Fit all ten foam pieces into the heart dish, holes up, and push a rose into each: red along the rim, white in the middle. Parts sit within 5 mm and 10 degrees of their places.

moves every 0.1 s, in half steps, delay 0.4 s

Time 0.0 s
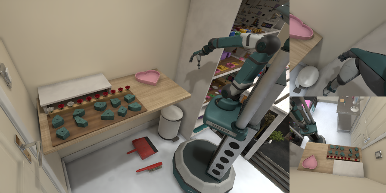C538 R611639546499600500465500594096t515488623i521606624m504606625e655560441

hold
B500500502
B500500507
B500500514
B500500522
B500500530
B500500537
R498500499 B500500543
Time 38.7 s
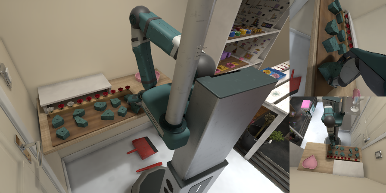C538 R493671447512592538405499531037t515511624i515582625m506544571e497538440

R501498503492514504500
R501500503
R500500500500500500500
R500500500
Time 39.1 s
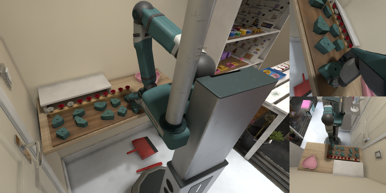C538 R494671447511598519415500552036t515511624i515582625m506544571e500533440

R500500500500500500500
hold
hold
R502500501495506503500
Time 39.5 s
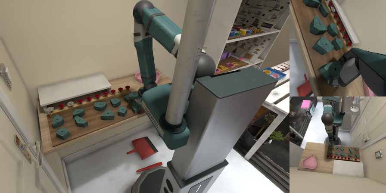C538 R494671447511598516417500555036t515511624i515581625m506544571e501533441

R502498501492512504500t501503500
R500494500500500500500
R499488497508486494500
R499474497513478492500
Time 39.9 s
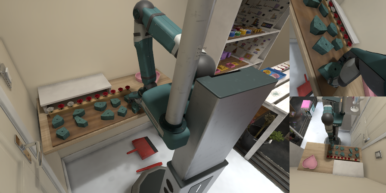C538 R494671447510598515418500557036t515512624i515581625m506544571e501533441

R501460498515478492500
R501438498510486495500
R501424504
R500426532500506500500
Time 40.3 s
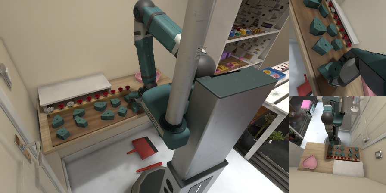C538 R494668447512598519414500552035t516512624i515581625m506544571e502530439

R502440566500514500500
R503464604500520500500
R505484630500524500500
R507498643500524500500
